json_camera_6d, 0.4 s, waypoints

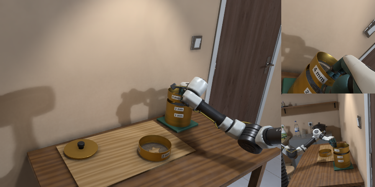R 216 26 1261, -10 68 72, -2 -73 68, 1, tips 15 35 124, 22 53 126, 4 50 124, -13 50 122, -28 64 109. Base. Camera 654, 6 -93 -36
{"arm": {"position": [0.216, 0.026, 1.261], "rotation": [-0.994, -0.058, -0.088, -0.018, -0.729, 0.685], "gripper": 0.001, "thumb": [0.015, 0.035, 0.124], "index": [0.022, 0.053, 0.126], "middle": [0.004, 0.050, 0.124], "ring": [-0.013, 0.050, 0.122], "little": [-0.028, 0.064, 0.109]}, "base": [0.000, 0.000, 0.000]}

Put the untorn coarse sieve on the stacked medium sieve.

{"arm": {"position": [0.213, 0.041, 1.266], "rotation": [-0.995, -0.053, -0.089, -0.022, -0.731, 0.683], "gripper": 0.000, "thumb": [0.016, 0.049, 0.119], "index": [0.021, 0.046, 0.123], "middle": [0.004, 0.049, 0.124], "ring": [-0.012, 0.047, 0.121], "little": [-0.028, 0.064, 0.109]}, "base": [0.000, 0.000, 0.000]}
